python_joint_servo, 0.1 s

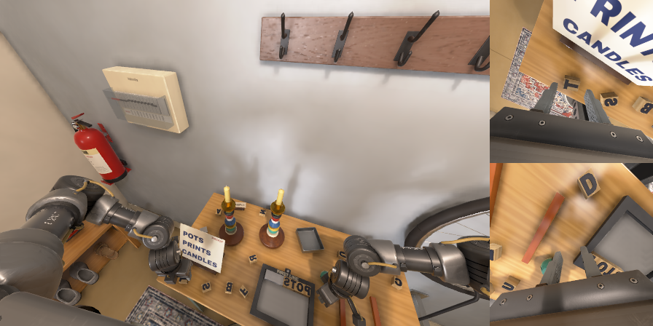R joints 62 37 -112 113 -61 -35 -55, 335 -245 63, 0 0 -100, -60 80 0, 35. L joints 64 46 -122 118 -48 -38 -19, 290 303 54, 0 -1 -100, 15 -99 1, 52. Torso joints 932. Base. Camera 133 17 822, 75 15 -65, 19 -98 0
right.servo_j([1.090, 0.642, -1.953, 1.976, -1.072, -0.613, -0.956])
right.gripper.move(0.035)
left.servo_j([1.111, 0.802, -2.133, 2.059, -0.843, -0.672, -0.336])
left.gripper.move(0.052)
torso.move(0.932)
base.move(0.000, 0.000, 0.000)

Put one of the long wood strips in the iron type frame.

right.servo_j([1.066, 0.820, -1.945, 2.004, -0.992, -0.613, -0.890])
left.servo_j([1.110, 0.802, -2.134, 2.058, -0.843, -0.673, -0.336])
